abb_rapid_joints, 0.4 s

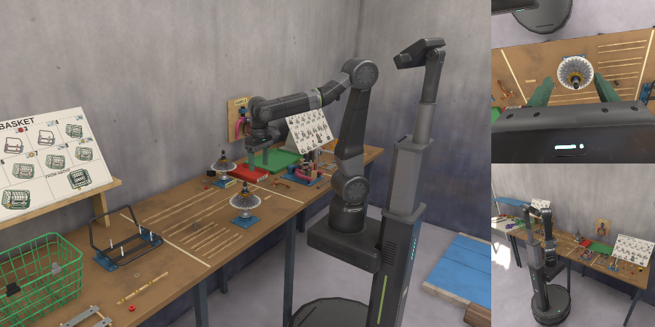R joints -52 8 93 0 79 54, 330 240 277, 0 0 -100, 3 100 0, 70. Torso joints 445. Base. Camera -481 1251 812, 61 -70 -38, -76 -65 -1
MoveAbsJ [-51.9,7.9,93.0,0.1,78.8,53.7], vmax, fine, tool0;
g_MoveTo 69.7;
Set_torso [444.8];
Set_base [0.0,0.0,0.0];

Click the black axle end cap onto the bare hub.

Stop;
